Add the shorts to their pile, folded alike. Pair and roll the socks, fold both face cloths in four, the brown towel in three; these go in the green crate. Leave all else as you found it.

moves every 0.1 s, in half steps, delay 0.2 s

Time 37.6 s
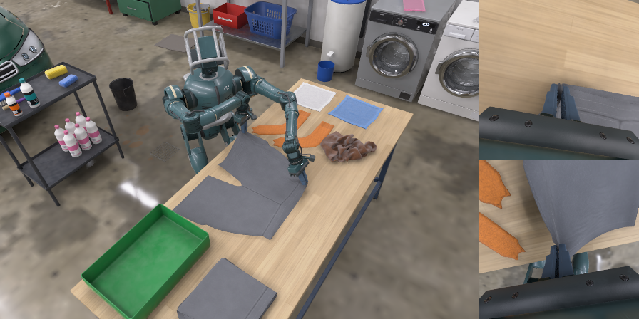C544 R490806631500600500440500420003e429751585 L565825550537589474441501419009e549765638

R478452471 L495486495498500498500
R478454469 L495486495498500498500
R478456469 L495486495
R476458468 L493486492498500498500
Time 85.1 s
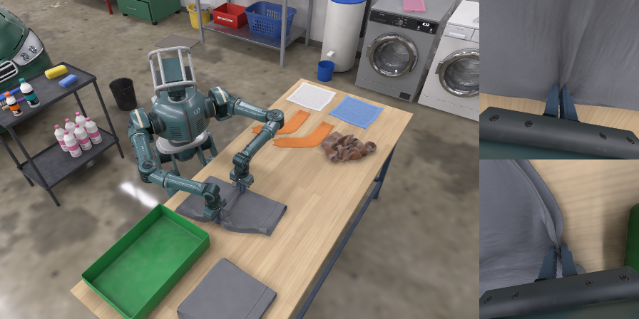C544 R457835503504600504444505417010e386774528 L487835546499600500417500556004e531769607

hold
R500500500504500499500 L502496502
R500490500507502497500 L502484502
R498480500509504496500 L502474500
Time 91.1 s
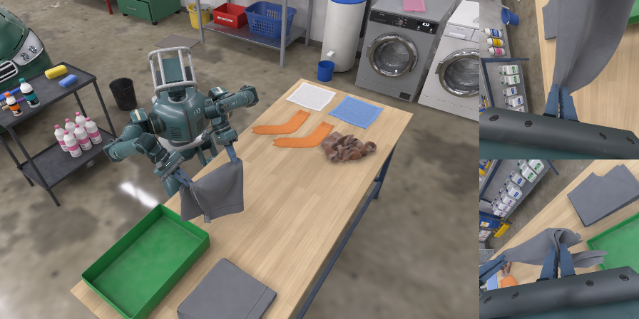C544 R441741476563574476429541443006e358741529 L483742504532581451456558568004e497725594

R481496467491514496500 L488498452491510496500
R481498467492514498500 L487498454491508496500
R482498468494512499500 L489498457491508496500
R482498470495512497500 L490498459493508496500
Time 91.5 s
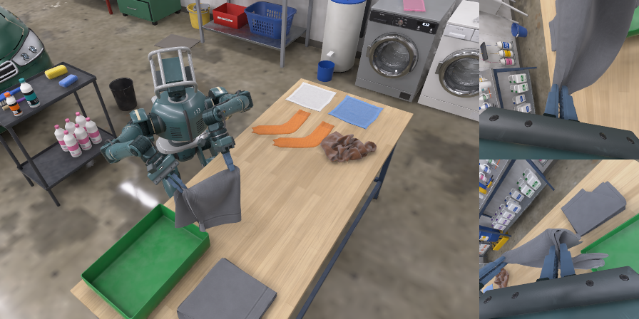C544 R436741468562571465425540447006e355742529 L480741493531577444463564567004e491727588

R484498472493510496500 L492498461493508496500
R485500474492510498500 L490498463493508496500
R486498479494508499500 L491500467495506497500
R490498481496508499500 L492500472495504497500
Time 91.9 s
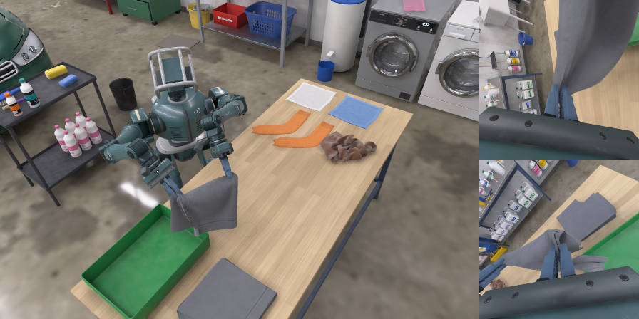C544 R433740462560568457422539452006e353743529 L478741484529573438469568566004e484730584

R492500488 L496498483
hold
hold
hold
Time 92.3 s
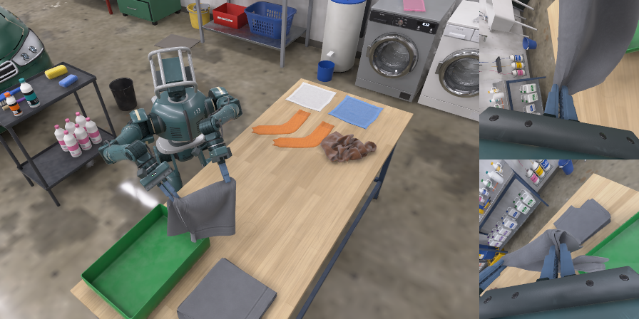C544 R431741458558567453420538454006e353743529 L477741479529571435471571565004e479732581

R500498500
hold
hold
B501498501
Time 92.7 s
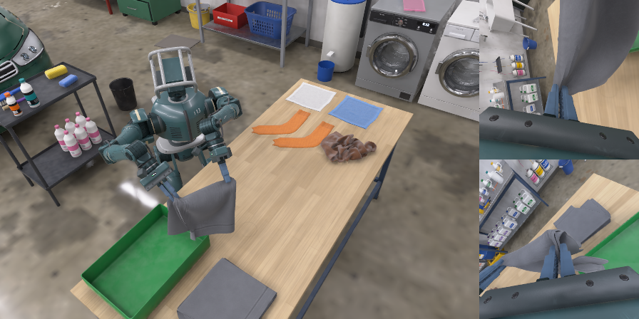C544 R431740458558567453420538454006e353743529 L477741479529571435471571565004e479732581

B502494503
B503491506
B504488507
B506486509
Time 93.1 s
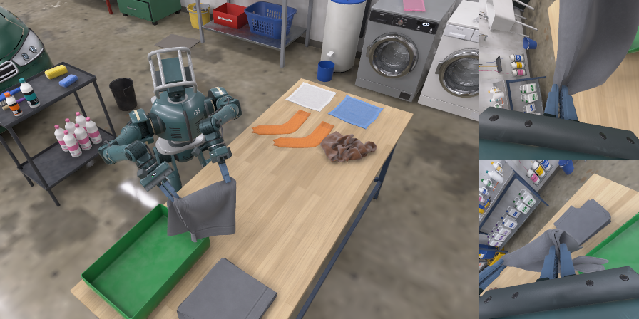C544 R431740458558567454420538454006e352743528 L477741479529571435471571564004e478732581

B507483511
B508480512
B509477513
B509476515
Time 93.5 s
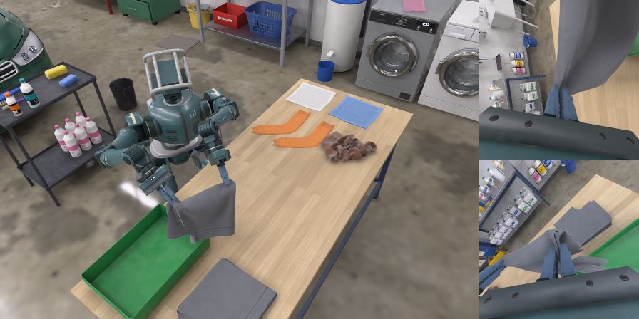C544 R431740453560567455421538452006e351743522 L476741476531571436469571563004e475732578

B510474517
B511471518
B513469519
B513467520
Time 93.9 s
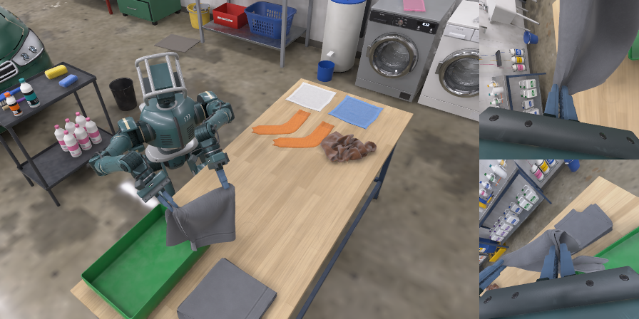C544 R432740446562567458424538448006e348743512 L476741471534571438466571562004e470732574

B514465521
B514464522
B515463523
B515463523
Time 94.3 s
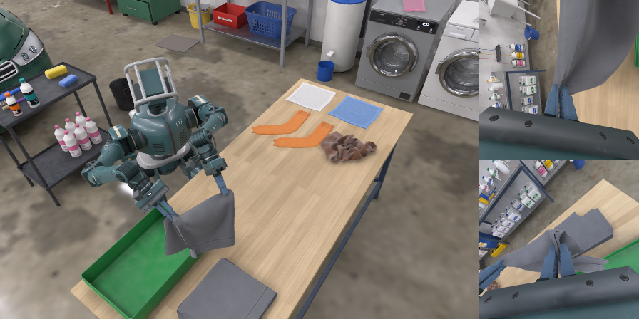C544 R432740437564567462427538443006e345743497 L475741464538571440462571560004e463732566

B516461524
B516461524
B516460524
B515461524
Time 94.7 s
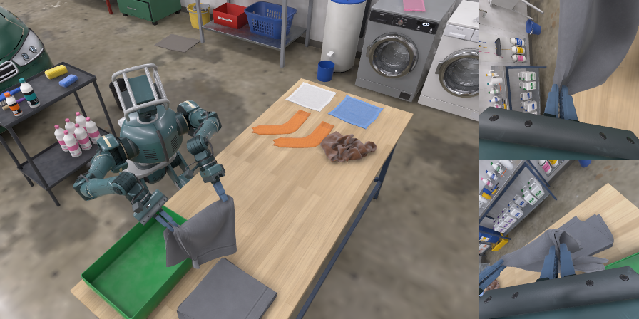C544 R434740426567567467431538438006e343743481 L475741456542571443458571557004e455732558

B516461525
B516461524
B515461523
B515463523
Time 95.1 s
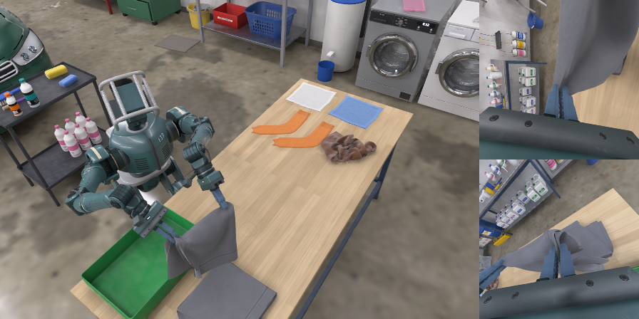C544 R437740415569567472436538433006e342743463 L475741448546571446454571554004e448732548

B515464523
B514465522
B513466520
B512468519
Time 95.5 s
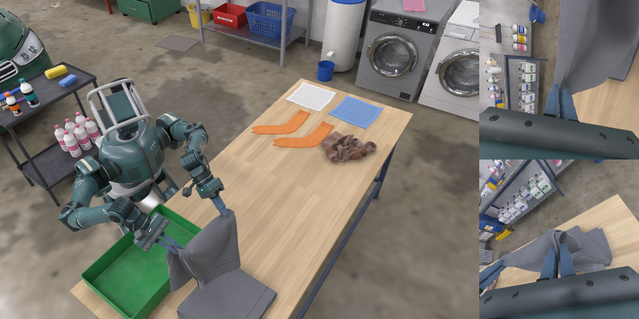C544 R440741405571567476441538429006e342743446 L476741441549571449451571550004e442732538

B512470518
B511473517
B510475516
B509477515
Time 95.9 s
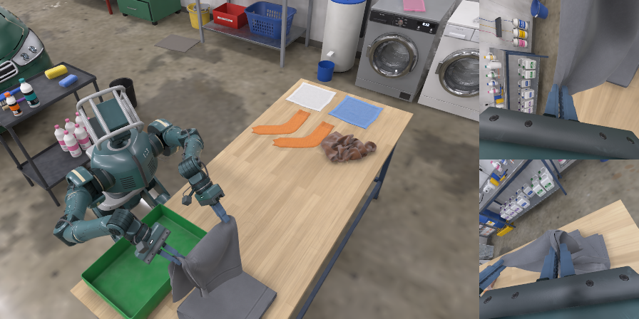C544 R443740397572567481445538426006e343743432 L477741434552571452448571548004e438732530

B508479513
B507481511
B506485509
B505488508
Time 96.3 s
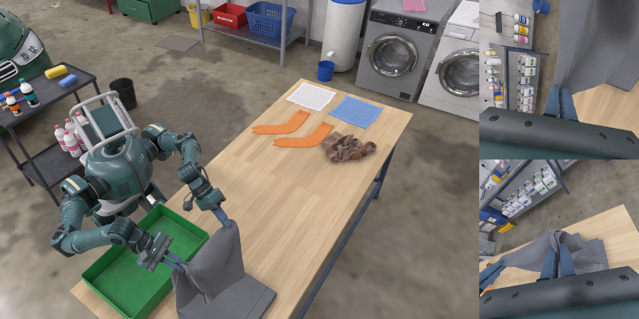C544 R446740391573567484448538424006e345743421 L478741430554571455446571545004e435732523

B504490506
B502493504
B501497502
hold
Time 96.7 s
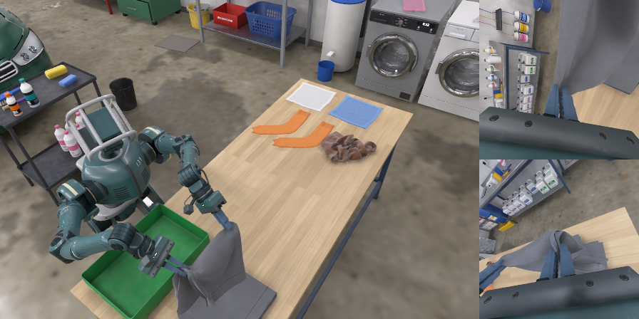C544 R447740388573567485450538422006e346743415 L479741428555571456445571544004e433732520

hold
hold
hold
hold
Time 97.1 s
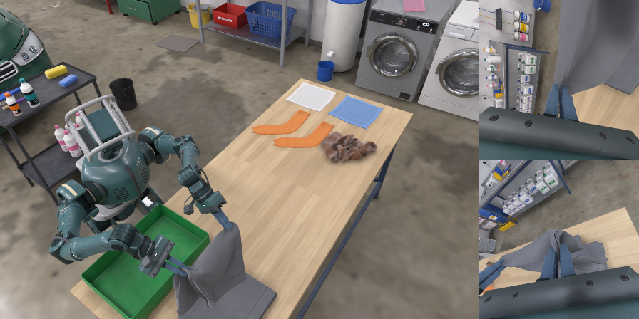C544 R448740388573567485450538422006e346743415 L479741428555571456445571544004e433732519

hold
hold
hold
hold
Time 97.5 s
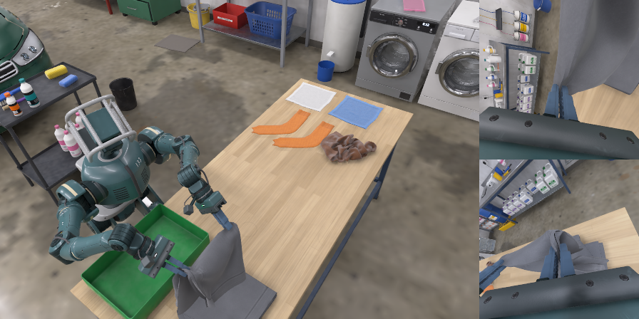C544 R448740388573567485450538422006e346743415 L479741428555571456445571544004e433732519

hold
hold
hold
hold
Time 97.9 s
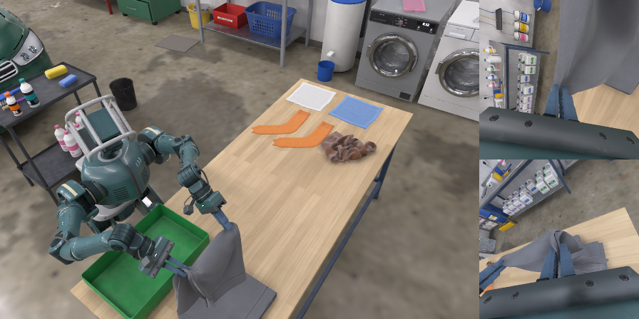C544 R448740388573567485450538422006e346743415 L479741428555571456445571544004e433732519

hold
hold
hold
hold
hold
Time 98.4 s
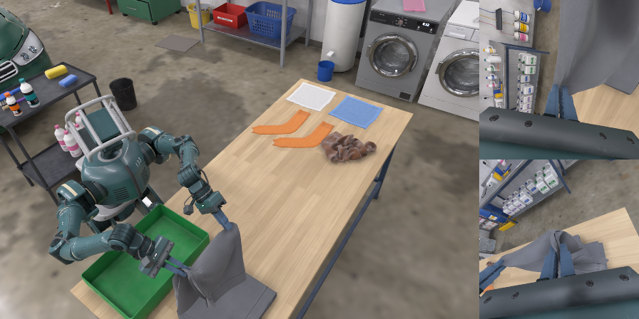C544 R448740388573567485450538422006e346743415 L479741428555571456445571544004e433732519

hold
hold
hold
R507500498498500499500 L506500499498500499500
R512500495497502497500 L511500496495502496500
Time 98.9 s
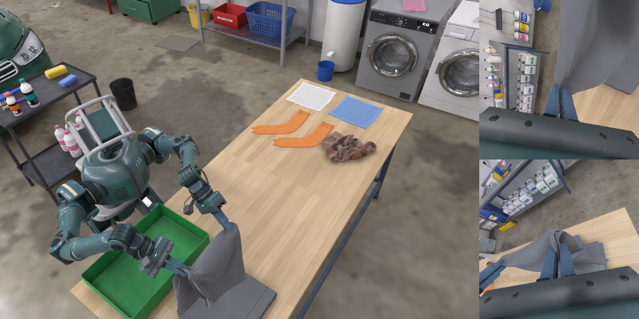C544 R448740388573567485450538422006e346743415 L479741428555571456445571544004e433732519

R518502494495502496500 L516502493495502496500
R519502493494502495500 L519502493494502498500
R522506490494502495500 L520504491493502496500
R525506489494502495500 L523506491491502495500
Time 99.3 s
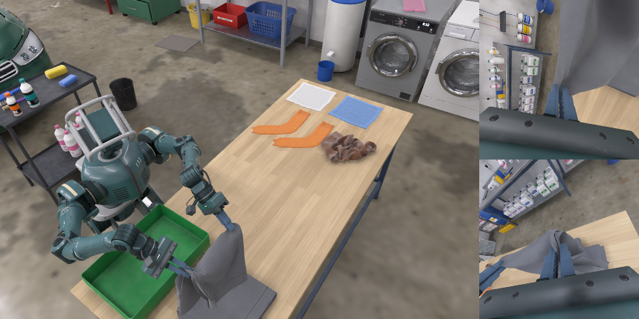C544 R451741387574565483450537422006e347743415 L481741427556568454447573543004e434733520

R527508489492504494500 L525508489492502494500
R527510486494504492500 L526510488492502494500
R528514485494504492500 L529512487490502494500
R533516486492504494500 L533514486490504494500
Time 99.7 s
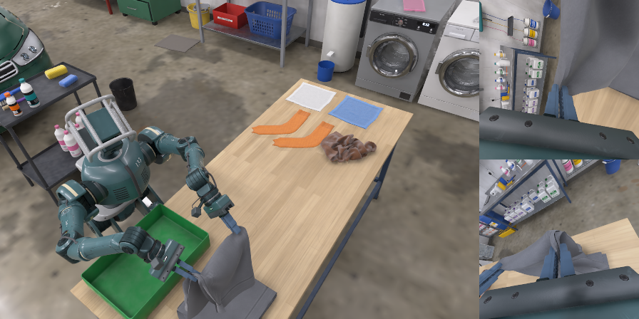C544 R457743384577560478450536421006e351745416 L487743424558563448450578539004e437736520

R534516487492504494500 L533516486490504494500
R534516484491504492500 L531516484490502494500
R534518481492504491500 L533518483488504493500
R535520483491504489500 L535520483489506491500
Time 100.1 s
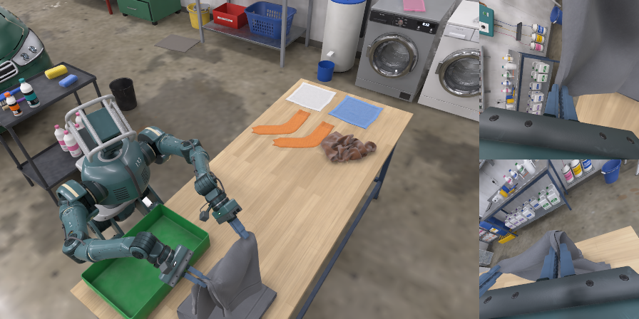C544 R463746381579556473449534421006e354747417 L493746421559557443454582535004e439739521

R535522483491506489500 L537522484489506491500
R535526483491506489500 L533524483488506490500
R534528481491506489500 L533528483488506490500
R533530483491506489500 L533528483489506491500
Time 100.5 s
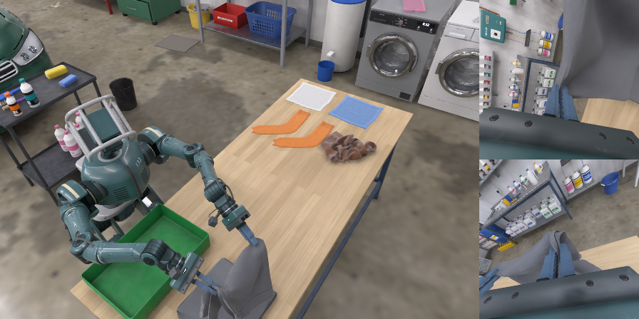C544 R471751378581548467449533421006e359750419 L501751418560549436461587530004e442744520

R530528483491508489500 L533528483489504491500
R528528485492506491500 L530530483489504491500
R526526485494506492500 L526528485491506492500
R524526486494504492500 L524526486492504494500
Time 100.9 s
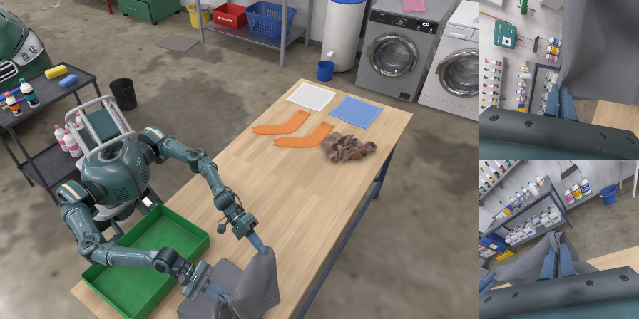C544 R478758374583539460447531421006e363755421 L508758414560540430468592524004e444751519

R523522488494504492500 L523522488492504494500
R517520488495504493500 L517520488494504495500
R509510495 L512510495495500496500
L504504498
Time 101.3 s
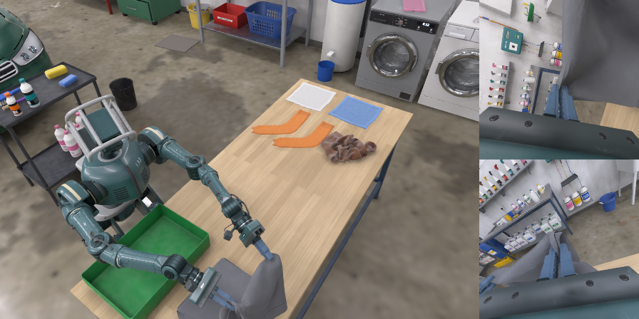C544 R483764371584533456447531421006e368759424 L513763411559533426473594520004e442757515

hold
hold
hold
hold
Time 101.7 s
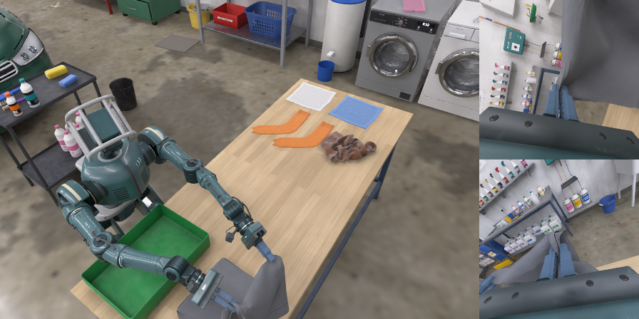C544 R484764371584532455446531421006e370760425 L514765410559531426474595519004e439759512

L500496500
hold
L500496500
hold
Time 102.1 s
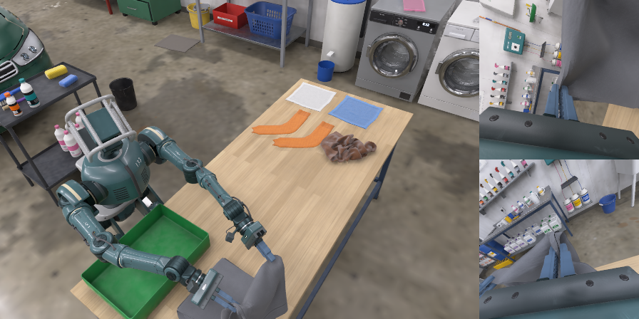C544 R484765371584532455446531421006e370760425 L514764410559531426474595519004e438759512

hold
hold
hold
hold
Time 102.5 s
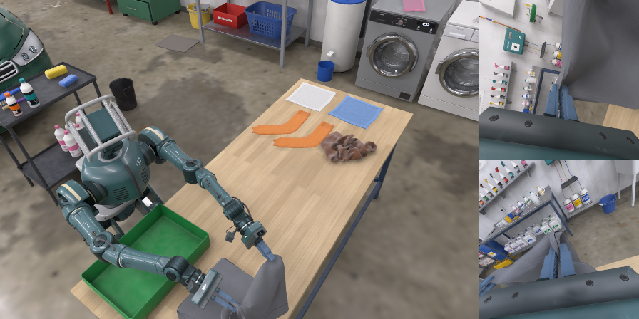C544 R484764371584532456446531421006e370760425 L514764411559531426474595519004e438759512

hold
hold
hold
hold
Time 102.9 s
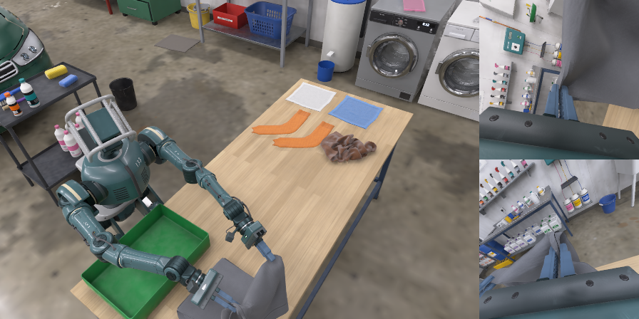C544 R484764371584532455446531421006e370760425 L514764410559531426474595519004e438759512

hold
hold
hold
hold
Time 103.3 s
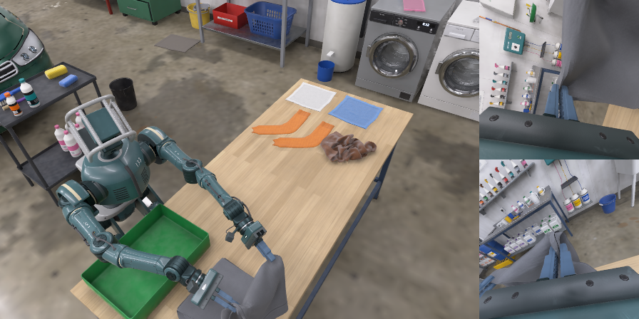C544 R484764371584532455446531421006e370760425 L514764410559531426474595519004e438759512

hold
hold
hold
hold
hold
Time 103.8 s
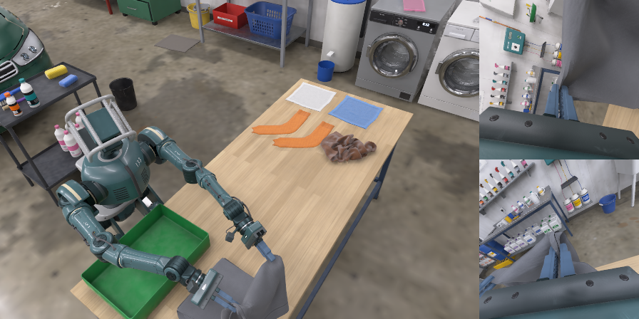C544 R484764371584532455446531421006e370760425 L514764410559531426474595519004e438759512

hold
hold
hold
hold
hold
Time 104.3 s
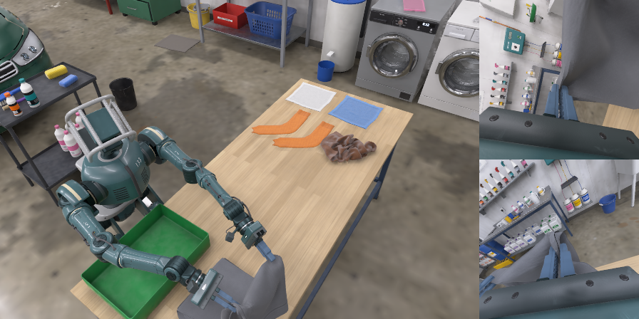C544 R484764371584532456446531421006e370760425 L514764410559531426474595519004e438759512

R500516500500498503500 L499518502503500503500
R499534502503498505500 L497536503506498505500
R496544502504498508500 L496544505506496505500
R492540506504496508500 L491542508508496506500
R488538508506494508500 L488540511509494508500
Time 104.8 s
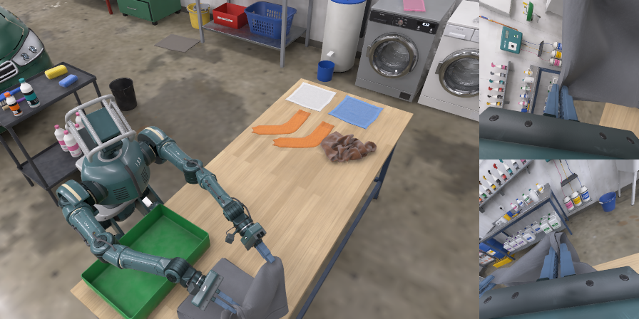C544 R484768371583535457446531421006e370761425 L513768411559534427472594521004e439760512

R487536510508494509500 L484536513511494509500e517496514
R480530515508494512500 L479532516511494509500e520484522
R472528521510494513500 L474526522512494510500e522484526
R468526523511492512500 L468526526514494512500e522490524
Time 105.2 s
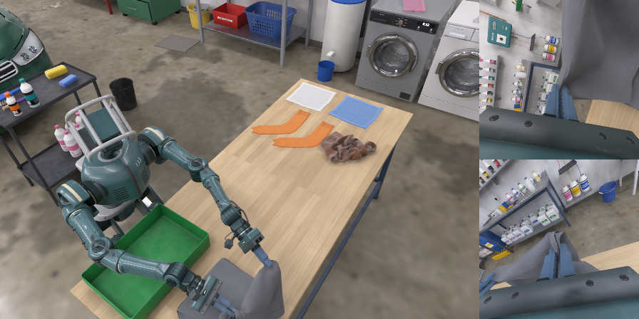C544 R482777372582542461447531421006e367764422 L511777413560542432466590526004e444761517

R468526523511492512500 L467524524514494512500e516488521
R467526524510492513500 L467524524514494512500
R467526524510490513500 L468524526514494512500
R469526521508490512500 L470526524514494512500
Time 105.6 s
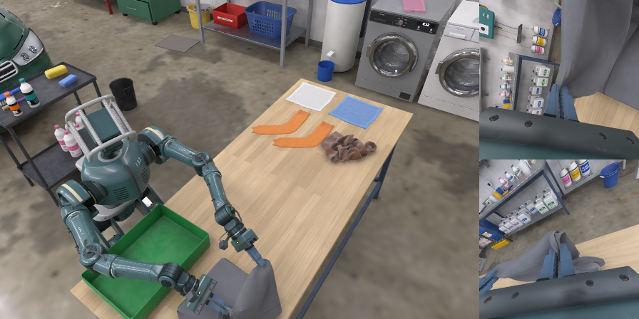C544 R475783377580552469448532421006e360765417 L505783417559553439458585532004e448758522

R473526519508492509500 L472528521512496510500
R476528519508494509500 L475528518512496507500
R479530516506494508500 L480530517510496506500
R481530513505494507500 L482530516509496505500
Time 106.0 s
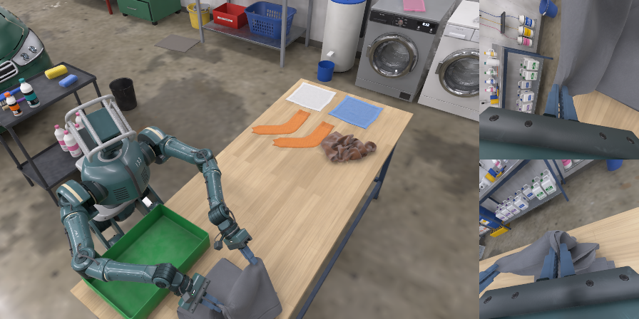C544 R469789382576561478451533419006e354766413 L498788422557563447449577538004e450756525

R484528510503496505500 L484528513509496505500
R489516507502498504500 L489516507
R496506502 L496506502502498501500
hold
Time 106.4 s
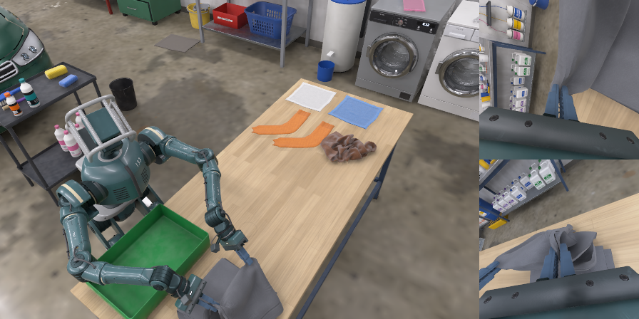C544 R465795385574565483452533419006e351768412 L494795426556569454445572542004e451757525

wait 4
L500500500
hold
hold
R493504505502498501500 L495504503502500501500
R488510508503498503500 L489510509503500503500
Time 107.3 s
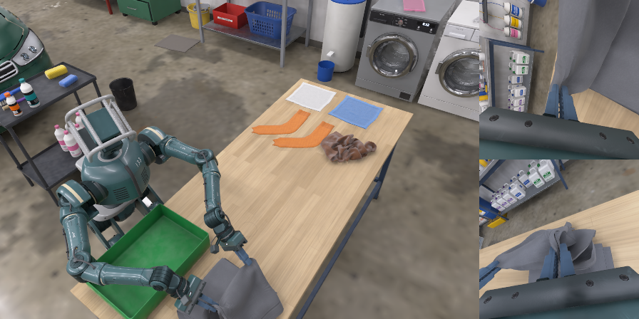C544 R464796385573566484452533419006e351769411 L494796426556569455444572542004e451757525

R484512510503498505500 L485514511505498504500
R484514513503498505500 L484514513506498505500
R481516513503498505500 L481516513506500505500e503494505
R480520515503496505500 L480518515506500505500e504492508
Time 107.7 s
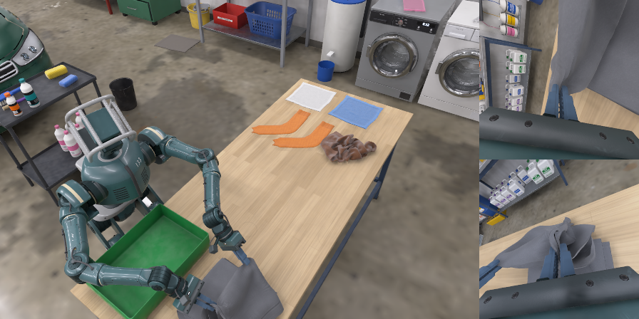C544 R461798387572568486452534419006e348769410 L491798428554572457442569543004e451758526

R479518516505496507500 L479518516505498507500
R476520516505496507500 L477520518505498507500
R476520519506496505500 L476522519508498506500
R473524519506496505500 L473524519508498506500
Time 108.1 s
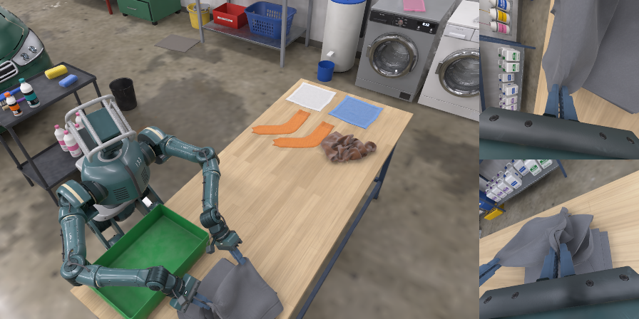C544 R457802390569572490453534419006e346770409 L487802431552576460439566545004e452757527

R472524521506496508500 L473524519506500508500
R471526520506496508500 L472524521506500508500
R471526523506496508500 L471526523506500508500
R469526521506498508500 L471526523508500509500
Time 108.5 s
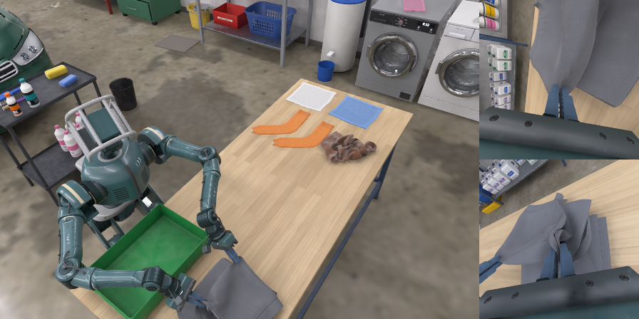C544 R452807395566575495453536419006e341772408 L482807435548580464436560548004e454757529

R471526523506496508500 L474526522508500509500
R472526521506496508500 L472526521506500508500
R473524519505496507500 L472524521506500508500
R475524518506498505500 L473524519506500508500
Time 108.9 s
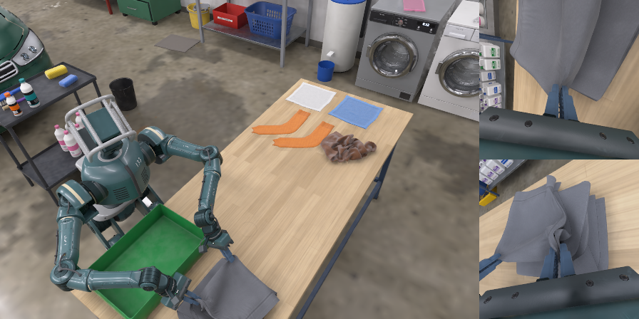C544 R445813399562579500453537420006e337773407 L476813440543585468432553551004e455759532

R476522516506498505500 L477522518505500507500e503500505
R476522516508496506500 L477522518505500507500
R477520515506498505500 L480518517505500507500
R481516513505498504500 L482518516505500507500
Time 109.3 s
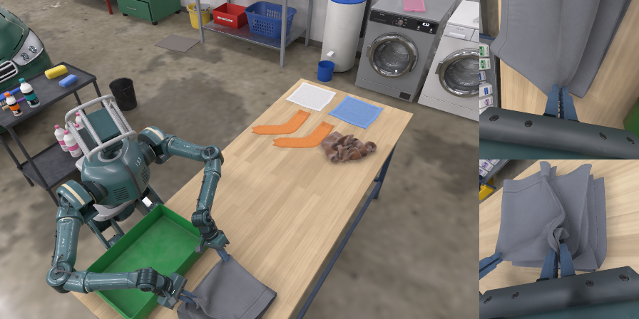C544 R440818403558581505453538420006e333775406 L470818444538588471430548553004e457760533

R484516513505498504500 L484516513505500507500
R485514511505498504500 L485514511
R489508507 L491508508503500503500
hold
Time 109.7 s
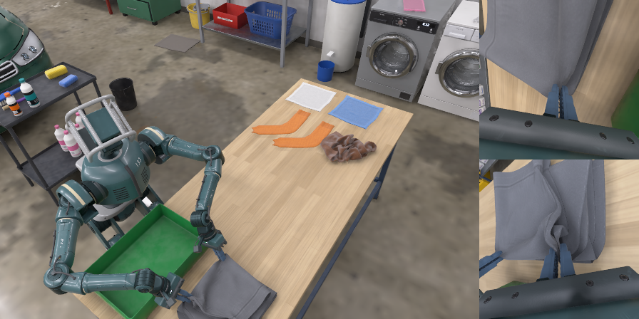C544 R436822406556582509453540421006e330777405 L466822447534590474428543554004e458761535

hold
hold
R500500500
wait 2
R500500500502500501512 L500502500500500500514
hold
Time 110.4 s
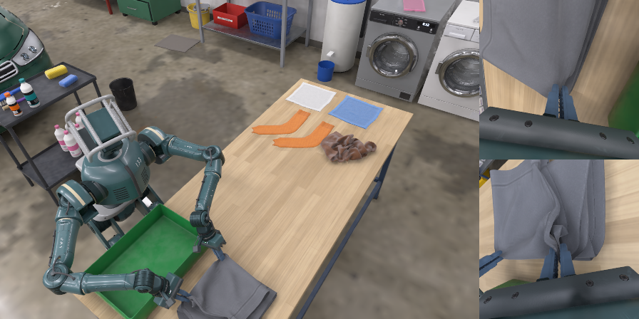C544 R435822407556583510453541421006e329777405 L466822447534591475427542554004e458761535

hold
R500500500
hold
hold
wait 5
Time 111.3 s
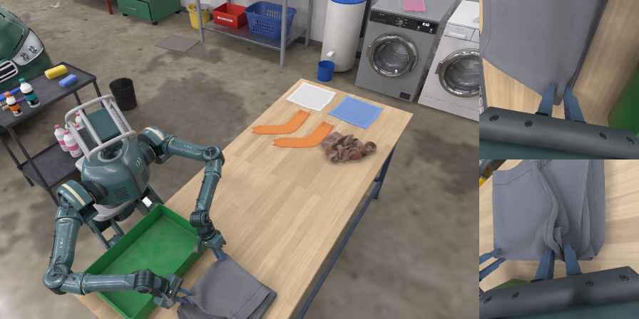C544 R435822407555583510453541422018e329777405 L466823447534591475427542554018e458762535

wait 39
R500500500500500500516 L500500500500500500516
hold
hold
hold
hold
hold
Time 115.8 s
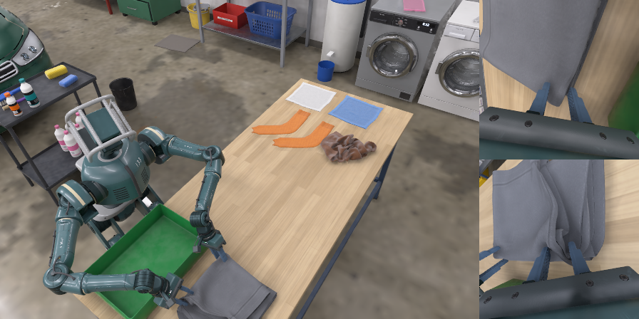C544 R435822407555583510453541422034e329777405 L466823447534591475427542555034e458762535

R493494499 L497492500
R487488497 L493486502
R483482496 L492480504
R481480497 L491478505
R481478497 L489474507
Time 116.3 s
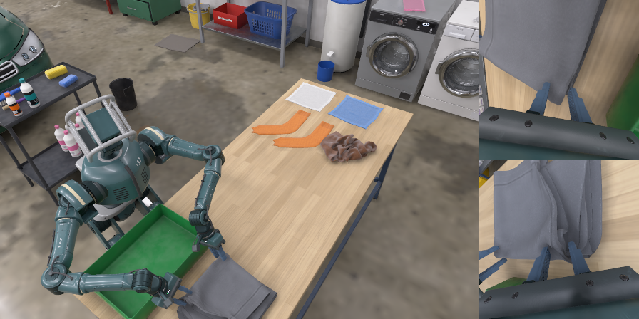C544 R433821406555583510453541422034e328777405 L465821448534591475428542555034e458761535

R483476499 L491470508
R488470498499500502500 L491468511500496500500
R493466499497500503505 L490468512497492503503
R497464500495504506500 L490464515495482506500e501476511
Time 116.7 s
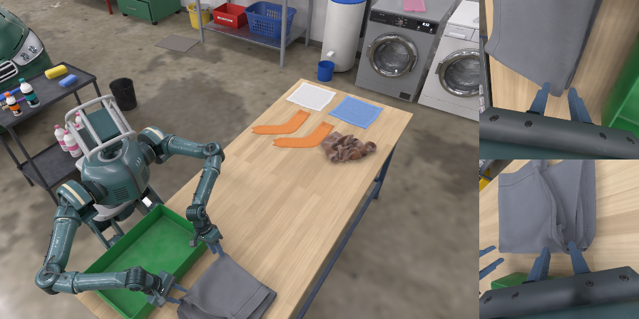C544 R429815406555583510453541422034e324775405 L463815449534591475427542554034e458758536

R503460503492506509508 L490462518492474509503
R508458506491504511500 L492462522494468510500
R509458508491504511504 L494462523493468512500
R511456509491506511500 L495460525491468511500
